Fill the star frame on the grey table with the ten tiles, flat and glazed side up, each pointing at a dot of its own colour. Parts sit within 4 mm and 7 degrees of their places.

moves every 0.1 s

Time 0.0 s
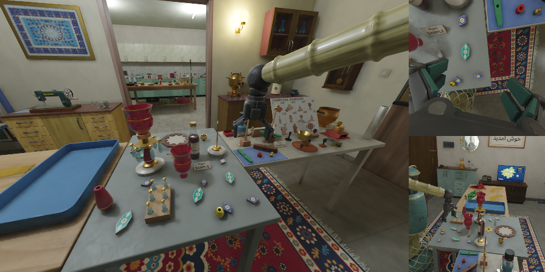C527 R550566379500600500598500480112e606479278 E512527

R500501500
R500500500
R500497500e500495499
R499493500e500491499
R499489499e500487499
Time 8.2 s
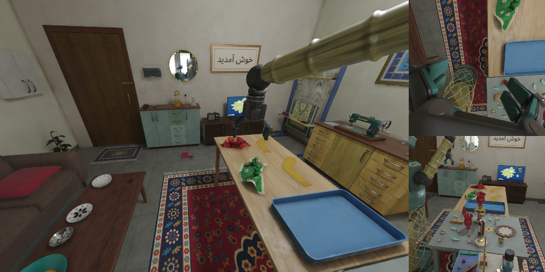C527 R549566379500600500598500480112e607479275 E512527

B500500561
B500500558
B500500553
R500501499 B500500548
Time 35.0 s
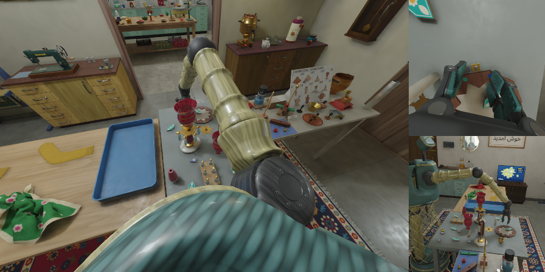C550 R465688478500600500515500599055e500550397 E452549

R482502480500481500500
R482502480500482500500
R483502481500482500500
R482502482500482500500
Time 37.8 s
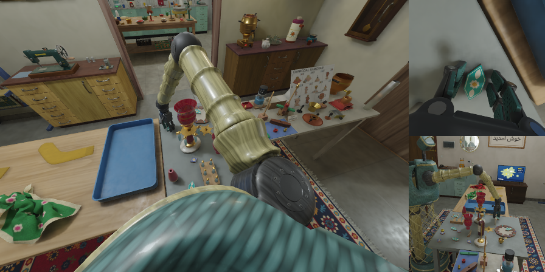C550 R431697441500600500418500558055e486546391 E452549

hold
R500501500
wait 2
R500501500
hold
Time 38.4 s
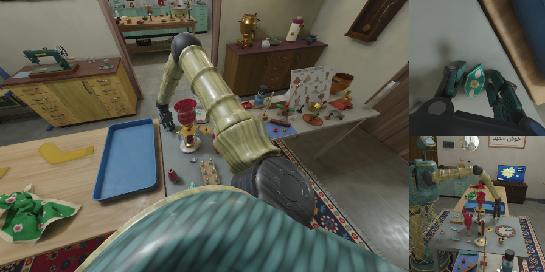C550 R431697441500600500418500558055e486547391 E452549

hold
hold
R500501499500500500478
hold
hold
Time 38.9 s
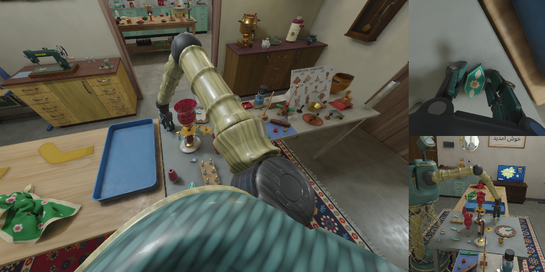C550 R431697441500600500418500558041e486547391 E452549

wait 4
R500500500500500500490
hold
hold
R499501499
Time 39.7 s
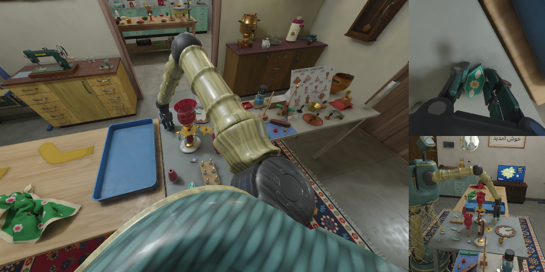C550 R431697441500600500418500558040e486547391 E452549

hold
hold
hold
hold
R501495500
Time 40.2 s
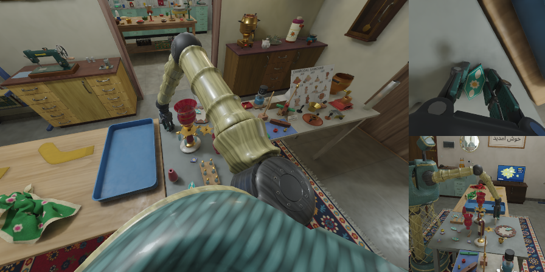C550 R431697441500600500418500558040e486547391 E452549

R502489502
R507485508500501500500
R513485514500503500500
R522487523500505500500
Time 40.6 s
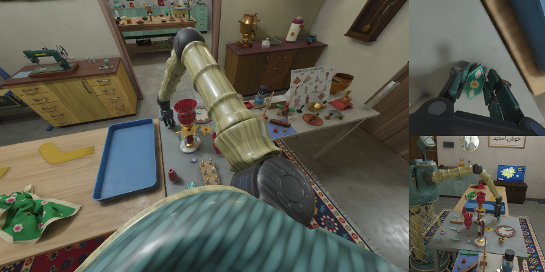C550 R434691445500600500419500559040e490543392 E452549

R529489530500507500500
R535491534500509500500
R539494533500510500500
R540496533501510500500
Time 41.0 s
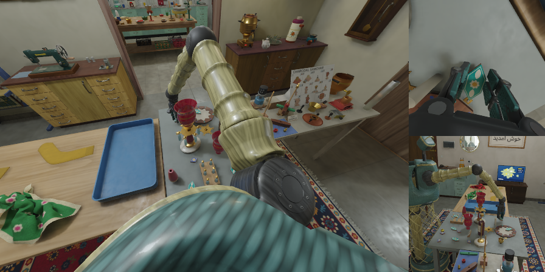C550 R449687459500600500428500569040e501543395 E452549

R541498531501510500500
R543500529500510500500
R544502527500509499500
R542503522500508499500
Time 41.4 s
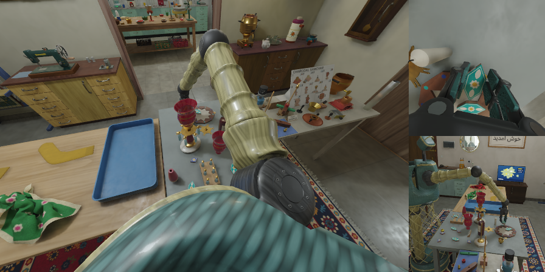C550 R467687472500600499438500579040e512547399 E452549

R537503517501506500500
R529503511501504500500
R521503506
R512505503500501499500
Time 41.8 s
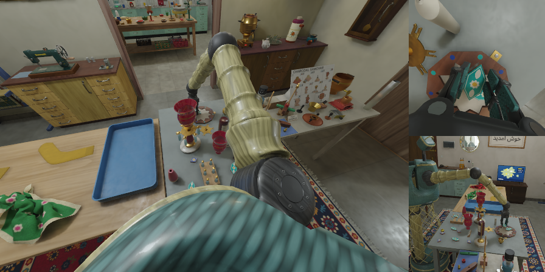C550 R480688477500600500444500583040e520549400 E452549

R503506501
hold
R499501499
hold
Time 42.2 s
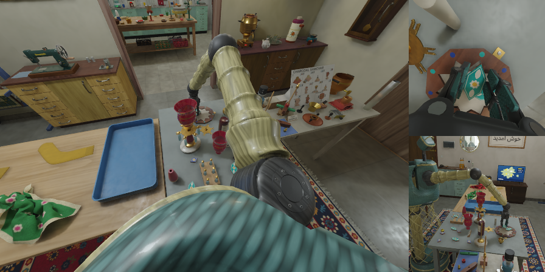C550 R482690478500600500444500583040e520550401 E452549

hold
R500500499
hold
hold
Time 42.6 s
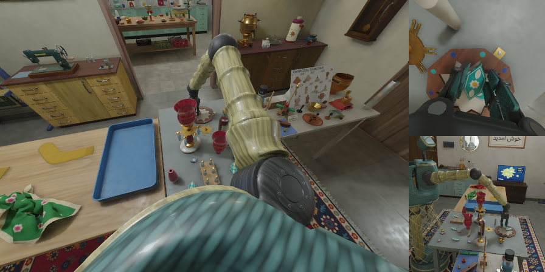C550 R482690478500600500444500583040e520550401 E452549

hold
R499500499
R499500499
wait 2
R499501498
R498503498500501500500
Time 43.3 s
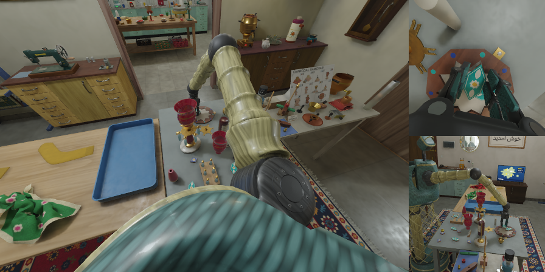C550 R481690477500600500444500583040e520550401 E452549

R498505498
R499505499
R501505499
R501505499
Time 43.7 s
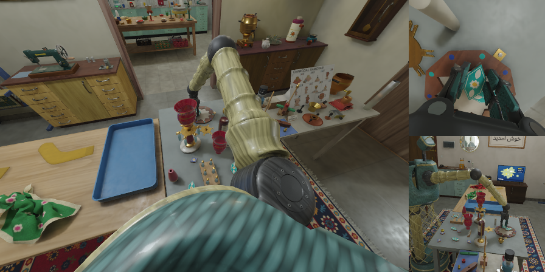C550 R481692477500600500445500583040e520551401 E452549

R501505500
R500505500
R499505499
R499505499
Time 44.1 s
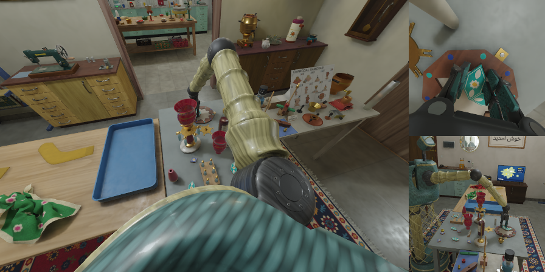C550 R481694477500600500445500583040e519553401 E452549

R499504499
hold
hold
R500500499
R501499500
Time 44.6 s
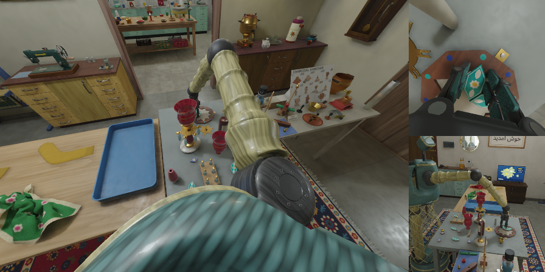C550 R481695477500600500445500583040e519554401 E452549

R501500500
R500503499
R499504499
R500500499
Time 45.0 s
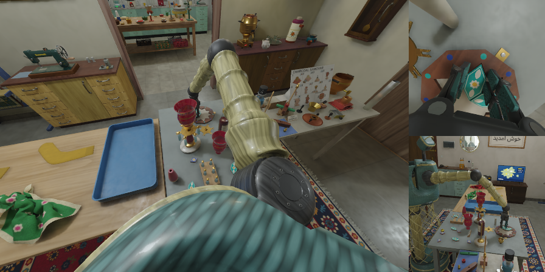C550 R481695478500600500445500583040e519554402 E452549

hold
hold
R499500499
hold
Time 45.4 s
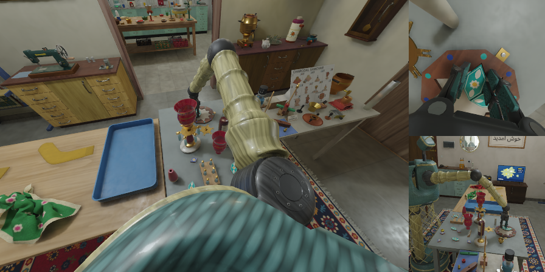C550 R481695477500600500445500583040e519554401 E452549

hold
R500500500500500500515
hold
hold
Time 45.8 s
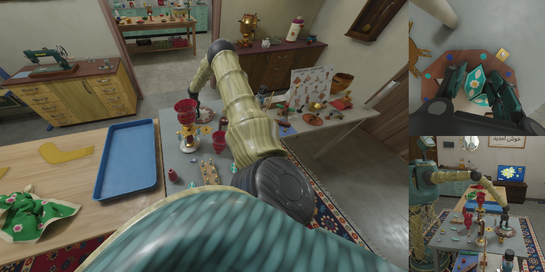C550 R481695477500600500445500583055e519554401 E452549

hold
hold
hold
R500494499
R499486499501501500500
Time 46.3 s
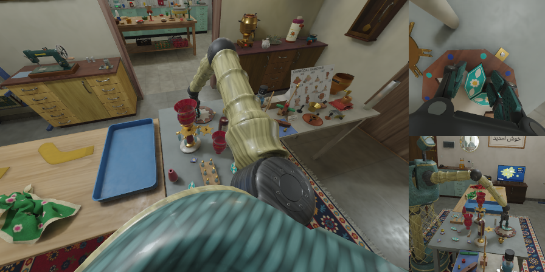C550 R482693477500600500445500583055e519553401 E452549

R499476497501503500500
R500467495500506500500
R501457491500510500500
R503452487500512500500
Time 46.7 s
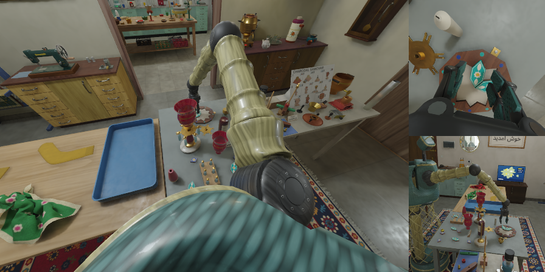C550 R482678475500600501455499589055e521540398 E452549

R506451482500513500500
R511452478499514500500
R516455475499515500500
R521458474499516499500
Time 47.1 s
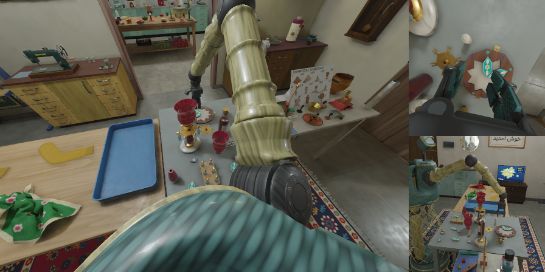C550 R488658465499600501475499597055e526519391 E452549

R527461473499517499500
R530466473499518500500
R534469473499518500500
R537473473499518499500
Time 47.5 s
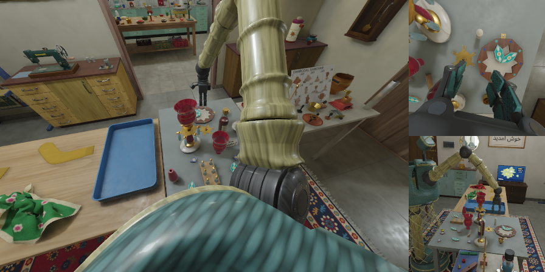C550 R501643454499600501501499600055e533500380 E452549

R539477474499519499500
R539480474499519499500
R540483474499518499500
R541487474500518499500
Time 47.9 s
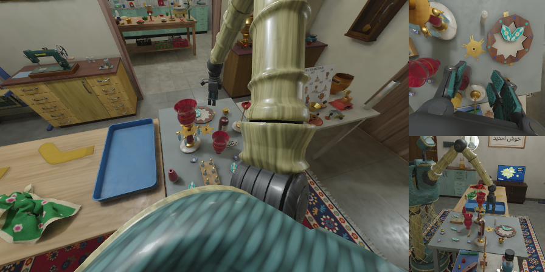C550 R518635443499600501529500596055e540488370 E452549

R540490474500518500500
R540493474499519500500
R540496472499519499500
R539499471499518499500
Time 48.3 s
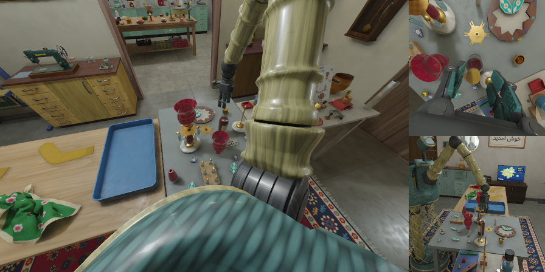C550 R536632431499600501554500584055e545480361 E452549

R537503470500518499500
R535506469500518500500
R533511467499518500500
R531515465499518499500
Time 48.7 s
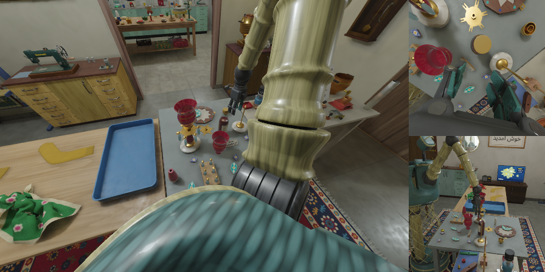C550 R551635417499600500575501566055e550476356 E452549

R526519465500518499500
R522523464500518499500
R518527461500518500500
R514530460500518500500
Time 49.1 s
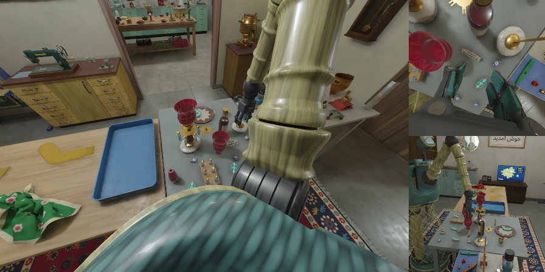C550 R560646401499600501590500543055e553477357 E452549

R509533461499518500500
R504536460499518500500
R500538460500517499500
R496538461500517499500
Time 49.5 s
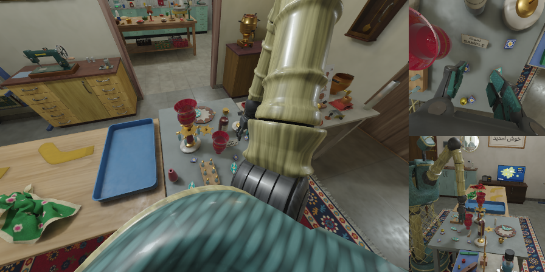C550 R562661384500600501598500518055e556485364 E452549

R492538462500516500500
R490539463500515500500
R488540464500515500500
R485539466500514501500
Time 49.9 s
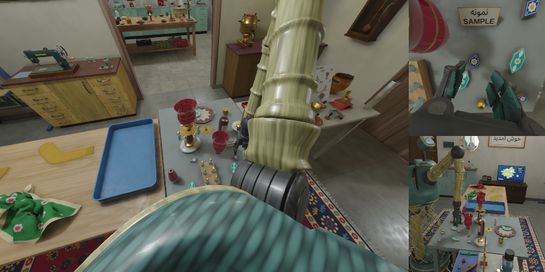C550 R557678369500600501600500494055e562500376 E452549

R484536470500512501500e521538520
R485532473500510500500e518537518
R487525479500507500500
R489519486500504500500
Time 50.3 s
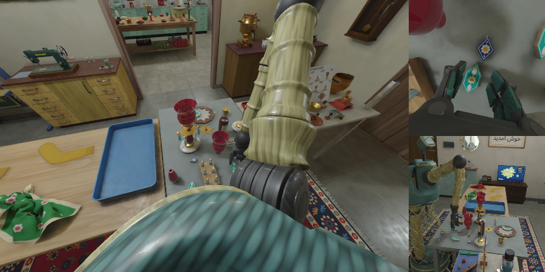C550 R551691358500600500598500481055e570517385 E452549

R494514492
R498509497
R499505500500500501500
hold
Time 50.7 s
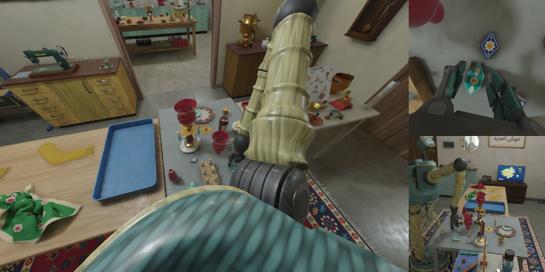C550 R550694357500600500598500480055e572523387 E452549

hold
R500500499
R500501499
R499506499
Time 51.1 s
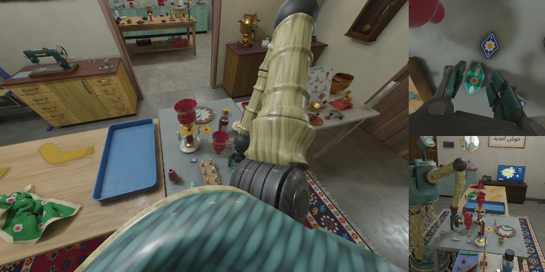C550 R550694357500600500598500480055e572523387 E452549

R499510500
R499510500
R499507500
hold
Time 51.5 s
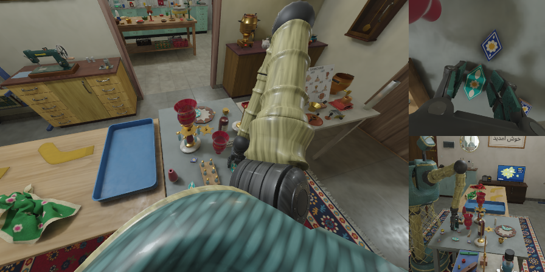C550 R550697357500600500598500480055e573527389 E452549

hold
hold
R500501500500500500478
hold
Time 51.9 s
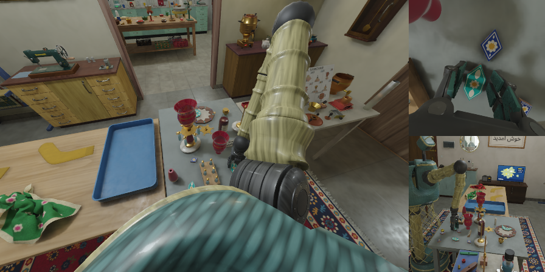C550 R550697357500600500598500480049e573527389 E452549

hold
hold
hold
hold
R499501499500500500490
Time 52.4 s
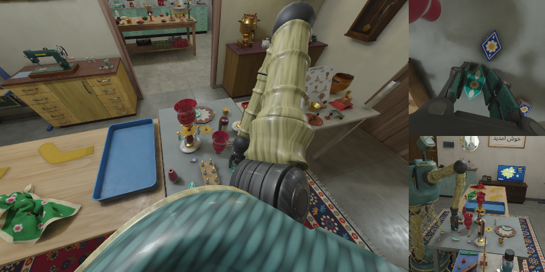C550 R550697357500600500598500480040e573527389 E452549

hold
hold
hold
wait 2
R500494501
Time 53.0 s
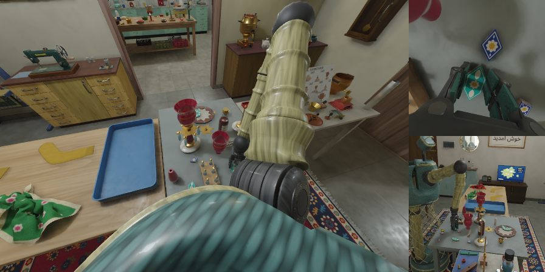C550 R550697357500600500598500480040e573527389 E452549

R501487502
R505479507
R510473513
R514468520
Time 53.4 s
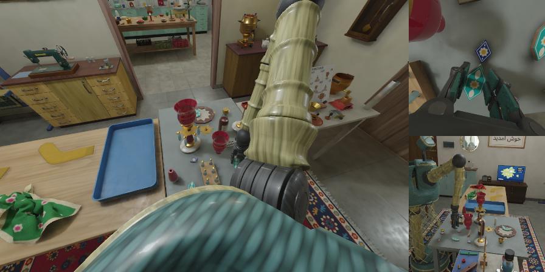C550 R553687362499600500598501480040e570516384 E452549

R516465527500501499500
R516464532
R516464535500501499500
R514466537500501500500
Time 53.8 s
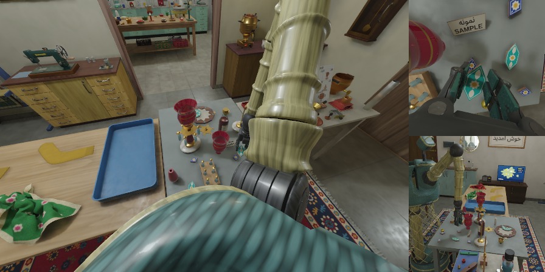C550 R561671376500600500598500479040e563496373 E452549

R513467539500501500500
R510469541500501500500
R507470543500501500500
R504473544500501499500
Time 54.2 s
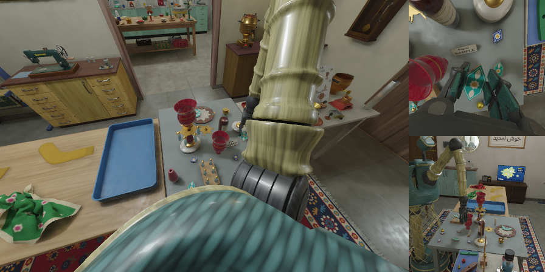C550 R565657394499600500597501477040e553486366 E452549

R503474545500502499500
R500476547e473493496
R497479549501501500500e475497499
R493483549501501500500e476501503
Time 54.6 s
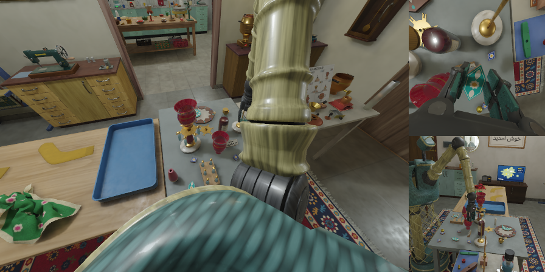C550 R564647415500600500597500475040e541483365 E452549

R490485549500501500500
R487488549500501500500
R484491549501502500500
R481495548
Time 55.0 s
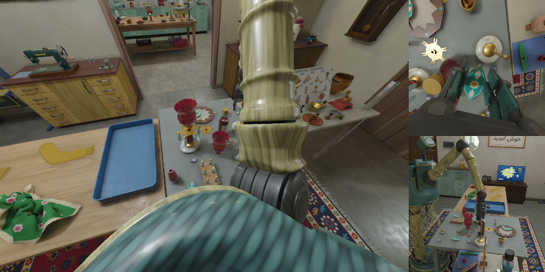C550 R558642437500600500596500473040e532488370 E452549

R478498548501501500500
R475502546501501500500
R473505545501502501500
R472509544
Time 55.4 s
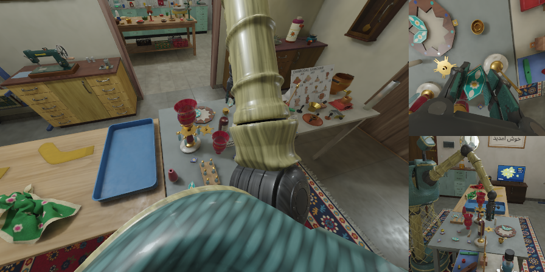C550 R547643457500600500596500471040e523498377 E452549

R471512542501501500500
R469515540501501500500
R467518538501501500500
R467521536501501500500e479535516
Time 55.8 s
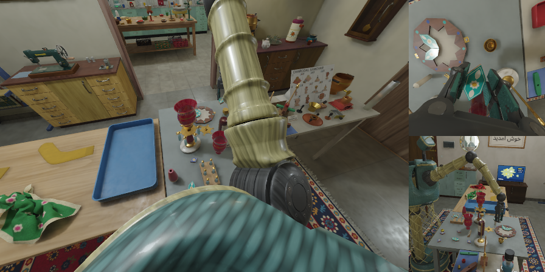C550 R534649475500600499595499470040e515512386 E452549

R467524534501502501500e480537515
R466527531
R466529529501501500500
R467531526501501500500
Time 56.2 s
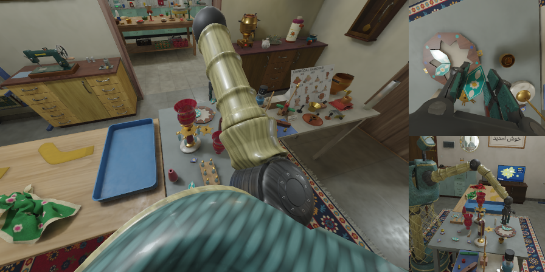C550 R519661489500600499595499468040e506531392 E452549

R467534524
R468536522501501501500
R469538519
R473539515501501500500
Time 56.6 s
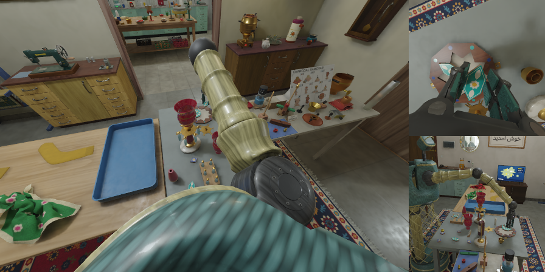C550 R505676498500600499594499466040e501552397 E452549

R479537511
R486530507
R492522503
R498515501
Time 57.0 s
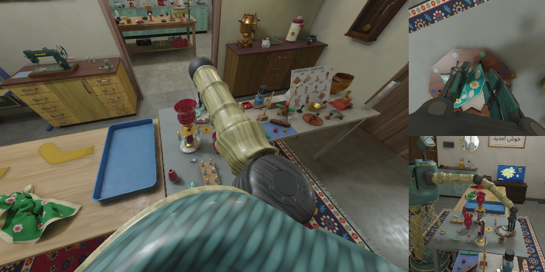C550 R499689501500600499594499466040e499568399 E452549

R500509499
R500504499
hold
hold
hold
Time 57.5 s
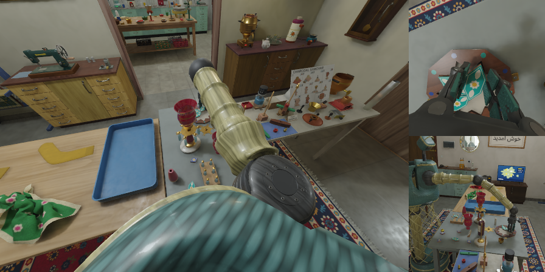C550 R500690501500600500594500466040e499570399 E452549

R501501500
R501503501
R501505500
R500505500
